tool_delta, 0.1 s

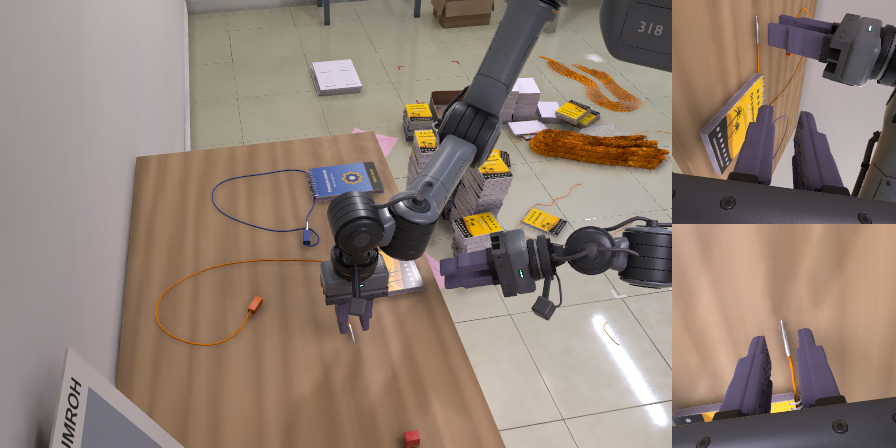R 20 789 669, -1 100 0, -98 -1 -20, 25. L 173 721 708, -93 34 12, -34 -94 5, 20. Base. Camera 830, -1 66 75, 100 1 0

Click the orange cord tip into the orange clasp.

R505501508500500500493 L500500500 B500500500
